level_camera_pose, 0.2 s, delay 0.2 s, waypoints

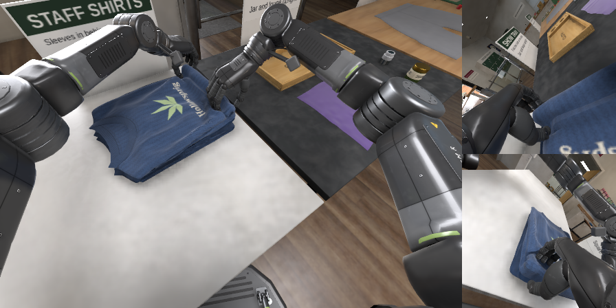R 0 376 430, -16 99 -1, -87 -14 -47, 46, tips 15 16 124, 20 77 125, 4 77 125, -13 78 121, -28 79 109. L -140 377 604, -2 96 27, -61 21 -77, 46, tips 15 -17 124, 21 -77 125, 4 -77 125, -13 -77 122, -27 -79 109. Base. Head -9 46. Camera 449, 2 82 57, 100 -3 0
R500594357484599499413486453046t500500500i500500500m500500500r500500500l500500500 L465594401498596527439521423046t500500500i500500500m500500500r500500500l500500500 B500500500 E500500

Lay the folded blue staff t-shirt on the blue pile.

R501594359485599500413487453046 L468594402498596528439521423046i500499499m500500499l500501500 E499500
